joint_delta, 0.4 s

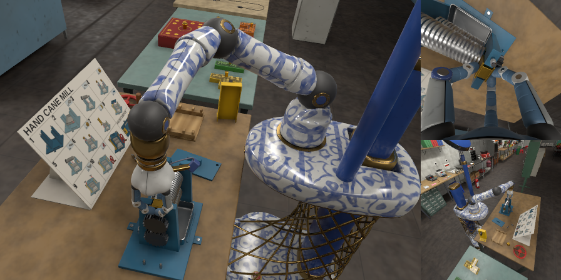R joints -12 62 72 79 -56 79 -7, 411 413 190, -3 1 -100, 0 100 1, 16, tips 0 -32 145, 7 5 145, -7 5 145. Torso joints 573. Base. Camera 247 861 807, 9 -76 -65, -98 -19 8

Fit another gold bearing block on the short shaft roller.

R499487506489512516493507t500493501i505500499m495500499 B500500500
